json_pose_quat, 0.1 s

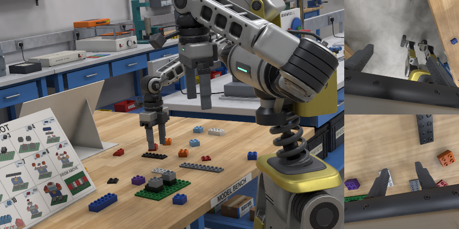R 291 -450 80, 0 0 -100, -73 -68 0, 54. L 311 290 380, 0 0 -100, 0 -100 0, 110. Base. Camera 594 1448 628, -18 -96 -23, -97 21 -8
{"right": {"position": [0.291, -0.450, 0.080], "rotation": [0.002, -0.916, 0.401, 0.001], "gripper": 0.054}, "left": {"position": [0.311, 0.290, 0.380], "rotation": [0.000, 1.000, 0.001, 0.000], "gripper": 0.110}, "base": [0.000, 0.000, 0.000]}

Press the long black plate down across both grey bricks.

{"right": {"position": [0.290, -0.499, 0.065], "rotation": [0.002, -0.919, 0.393, 0.001]}}
